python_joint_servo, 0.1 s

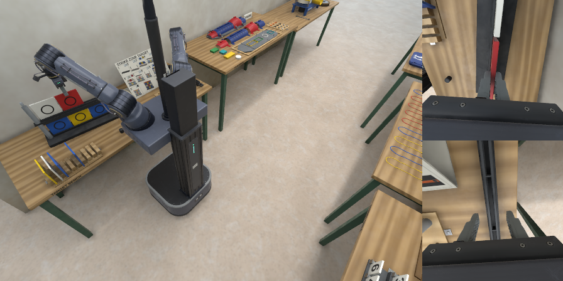R joints 34 66 -23 46 7 57 -44, 503 -596 815, 0 0 -100, -1 -100 0, 50. L joints 14 43 8 70 -28 67 84, 573 322 1007, 0 0 -100, 99 -16 0, 7. Torso joints 587. Base. Camera -808 525 1825, 42 -49 -76, -75 -66 2
right.servo_j([0.590, 1.143, -0.406, 0.800, 0.124, 0.992, -0.770])
right.gripper.move(0.050)
left.servo_j([0.236, 0.748, 0.137, 1.219, -0.482, 1.174, 1.459])
left.gripper.move(0.007)
torso.move(0.587)
base.move(0.000, 0.000, 0.000)

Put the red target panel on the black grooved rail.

left.servo_j([0.242, 0.743, 0.140, 1.224, -0.478, 1.168, 1.454])
left.gripper.move(0.022)
